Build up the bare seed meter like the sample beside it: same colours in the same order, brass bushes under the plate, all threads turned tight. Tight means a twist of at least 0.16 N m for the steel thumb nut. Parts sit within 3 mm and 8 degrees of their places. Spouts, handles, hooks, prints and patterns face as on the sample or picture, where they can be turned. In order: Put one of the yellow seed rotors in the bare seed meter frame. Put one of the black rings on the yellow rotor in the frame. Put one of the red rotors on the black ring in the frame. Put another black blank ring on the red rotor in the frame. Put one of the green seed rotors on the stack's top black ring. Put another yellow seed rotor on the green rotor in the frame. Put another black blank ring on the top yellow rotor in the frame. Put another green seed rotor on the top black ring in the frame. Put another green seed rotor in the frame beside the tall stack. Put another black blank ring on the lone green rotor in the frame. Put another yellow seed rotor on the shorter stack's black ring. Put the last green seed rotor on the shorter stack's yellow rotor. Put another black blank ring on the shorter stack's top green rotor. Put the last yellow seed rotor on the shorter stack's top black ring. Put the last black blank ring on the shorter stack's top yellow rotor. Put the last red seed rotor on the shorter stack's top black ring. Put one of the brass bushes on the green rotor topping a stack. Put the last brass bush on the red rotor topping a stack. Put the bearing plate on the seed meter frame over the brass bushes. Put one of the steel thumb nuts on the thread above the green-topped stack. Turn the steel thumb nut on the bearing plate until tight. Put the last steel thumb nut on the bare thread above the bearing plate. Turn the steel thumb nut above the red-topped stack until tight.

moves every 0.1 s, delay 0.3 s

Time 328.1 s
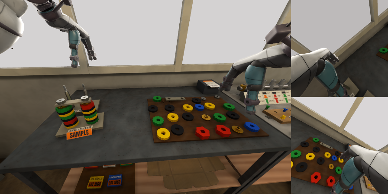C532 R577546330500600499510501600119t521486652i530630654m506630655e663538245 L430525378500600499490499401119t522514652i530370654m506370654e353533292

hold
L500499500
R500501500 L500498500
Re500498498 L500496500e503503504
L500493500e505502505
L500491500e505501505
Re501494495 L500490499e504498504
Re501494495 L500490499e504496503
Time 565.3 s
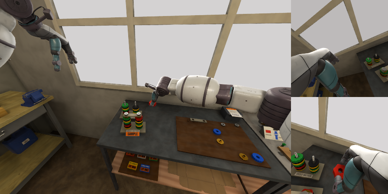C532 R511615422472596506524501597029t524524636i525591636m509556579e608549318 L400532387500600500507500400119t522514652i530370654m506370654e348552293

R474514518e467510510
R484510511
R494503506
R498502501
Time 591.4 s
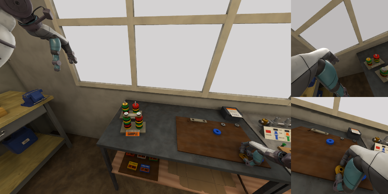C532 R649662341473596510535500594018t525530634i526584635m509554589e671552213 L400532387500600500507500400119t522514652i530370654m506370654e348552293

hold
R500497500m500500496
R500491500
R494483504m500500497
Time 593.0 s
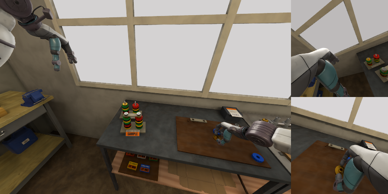C532 R612643364472596508529500596019t525530634i525584636m509556579e669555233 L400532387500600500507500400119t522514652i530370654m506370654e348552293

R452486529500497500500e484502544
R452485529e482499545
R451485529501498500500
R451487529500497500500
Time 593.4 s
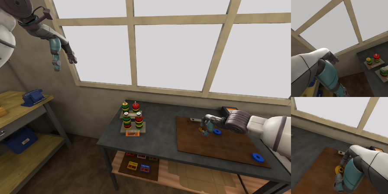C532 R592638375472596507526500597019t525530634i525584636m509556579e664557250 L400532387500600500507500400119t522514652i530370654m506370654e348552293

R451486530
R451486529500498500500e474499543
R452487529501498500500t500519491e472498542
R452486529501498500500e470497541
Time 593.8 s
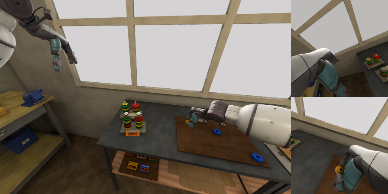C532 R573633388472596506523500597019t525530634i525584636m509556579e657557269 L400532387500600500507500400119t522514652i530370654m506370654e348552293

R451486529501498500500e468498540
R451486529500498500500e466498539
R451486529500497500500e465497538
R452486529e463497536
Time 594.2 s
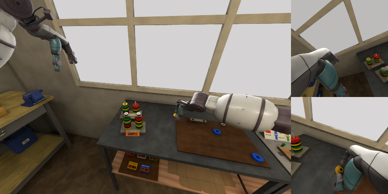C532 R553628400472596506521500598019t525530634i525584636m509556579e645557286 L400532387500600500507500400119t522514652i530370654m506370654e348552293

R452486529501498500500e462496534
R451485529501498500500e459495533
R452487528501498500500e457496532
R451488529501498500500e455497530
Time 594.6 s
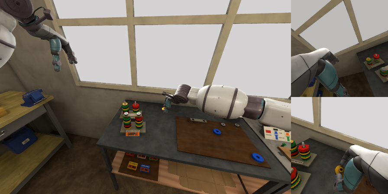C532 R536623410472596504517501598019t524530634i525584636m509556579e631556302 L400532387500600500507500400119t522514652i530370654m506370654e348552293

R451488530501498500500e453497528
R451494529501498500500e451499526
R452501529501498500500e449502524
R454508527501498500500e449507521
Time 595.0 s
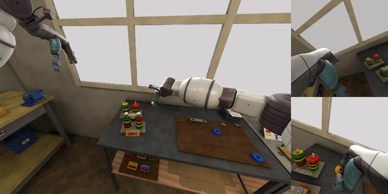C532 R516617422471596504514501599019t524530634i525584636m509556579e614554315 L400532387500600500507500400119t522514652i530370654m506370654e348552293

R459515525501498500500e452511517
R468517519e461511512
R480513513501499500500
R490507507
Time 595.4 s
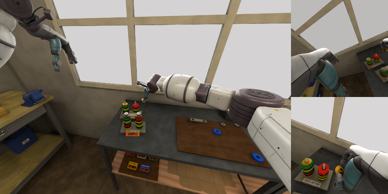C532 R495618434471596502511501599019t524530634i525584636m509556579e593554325 L400532387500600500507500400119t522514652i530370654m506370654e348552293

R497503503
hold
R500500500
hold
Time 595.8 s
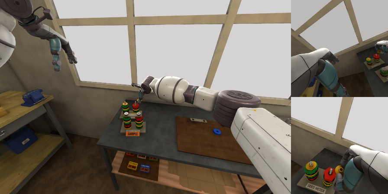C532 R487622439471596502509500600019t524530634i525584636m509556579e581558328 L400532387500600500507500400119t522514652i530370654m506370654e348552293

hold
hold
hold
R491500501
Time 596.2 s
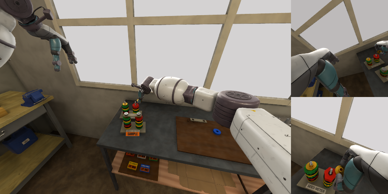C532 R486623439471596503509500600019t524530634i525584636m509556579e580558328 L400532387500600500507500400119t522514652i530370654m506370654e348552293

R482500502
R476502502
R479504502
R487507501
R496508500e494502501
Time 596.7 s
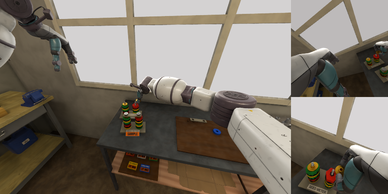C532 R483623440471596503509500600019t524530634i525584636m509556579e577559329 L400532387500600500507500400119t522514652i530370654m506370654e348552293

R502509500e499501500
R501508500
R500506500
hold
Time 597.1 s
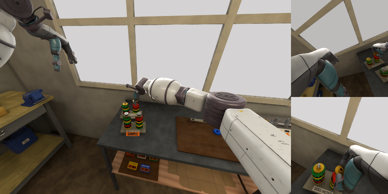C532 R478625440471596503509500600019t524530634i525584636m509556579e572560330 L400532387500600500507500400119t522514652i530370654m506370654e348552293

hold
hold
R500506500
R500512500t500518492i504482492
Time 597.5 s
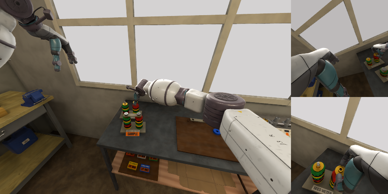C532 R478627441471596503509500600019t524530634i525584636m509556579e572561330 L400532387500600500507500400119t522514652i530370654m506370654e348552293

R500516500t499517492
R500514501t500516493i503483492
R500508501
hold
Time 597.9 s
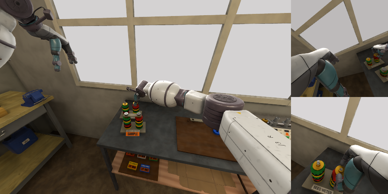C532 R478630441471596503509500600019t524530634i526584636m509556579e571562330 L400532387500600500507500400119t522514652i530370654m506370654e348552293

R500502500
hold
hold
R500500501
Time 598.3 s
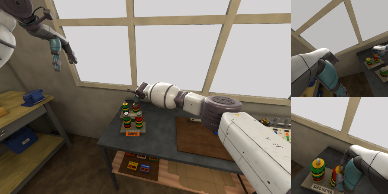C532 R478633441471596503509500600019t523531634i526584636m509556579e571564330 L400532387500600500507500400119t522514652i530370654m506370654e348552294

hold
hold
hold
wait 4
Rt501511496i502488496
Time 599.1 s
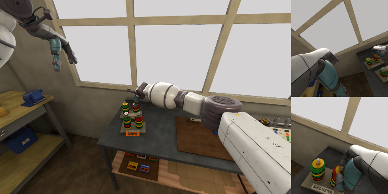C532 R478633441471596503509500600019t523531634i526584636m509556579e571564330 L400532387500600500507500400119t522514652i530370654m506370654e348552293

R500501500t500503499i500496499
R500502500t500499500i500501500
hold
Rt500498500i500502500
Rt500498500
Rt500496500i500504500
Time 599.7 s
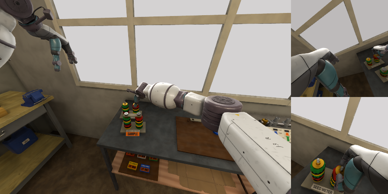C532 R478633441471596503509500600019t523530634i526584636m509556579e571564330 L400532387500600500507500400119t522514652i530370654m506370654e348552293

Rt500494500i499507499m500499505
Rt501496499m500498509
Rm500498509
Rm500500508
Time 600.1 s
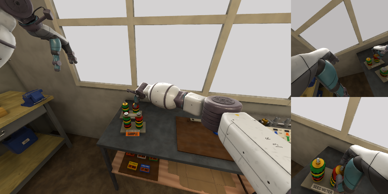C532 R478634440471596503509500600024t523527634i526587636m509556579e571564330 L400532387500600500507500400119t522514652i530370654m506370654e348552293

Rt501501500m500501505
Ri500499500m500501504
hold
R500498500
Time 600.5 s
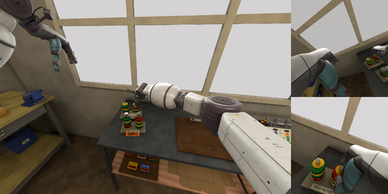C532 R478634441471596503509500600029t524524633i525592635m509554590e571564330 L400532387500600500507500400119t522514652i530370654m506370654e348552293

R500490500
R502480500
R509469498
R520466495e524481498
R538478492500501500500t500501500i500499500e538486493
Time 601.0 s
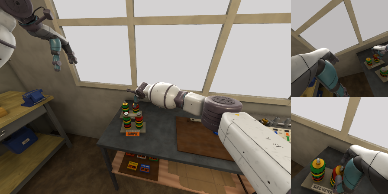C532 R478632440471596503509500600028t524525633i525592635m509554592e571564330 L400532387500600500507500400119t522514652i530370654m506370654e348552293

R552496489e548495488
R559508488499502501500e551502484
R559510489e549503483
R558510489499501500500e547503481
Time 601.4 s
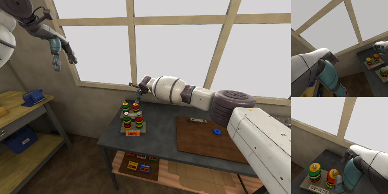C532 R485621439471596504510499600028t524525633i525591635m509554592e581558329 L400532387500600500507500400119t522514652i530370654m506370654e348552293

R557513487499501500500e545505479
R556512487500502500500e542505478
R557510488500502500500e540503477
R557513488e538504476
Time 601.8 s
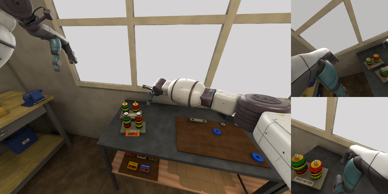C532 R509624434471596504512500599026t524526633i525591635m509554592e600559321 L400532387500600500507500400119t522514652i530370654m506370654e348552293

R557515488499501500500e536504475
R557512489499502500500e534502474
R557512488e533502474
R557513488500502500500e531503473
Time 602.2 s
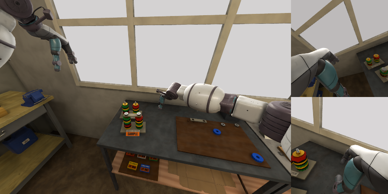C532 R532629429471596505514500599026t524526633i525591635m509554592e617560312 L400532387500600500507500400119t522514652i530370654m506370654e348552293

R557514487e530503473
R557511488500501500500e528501473
R557513488499502500500e525502474
R557513489e523501474
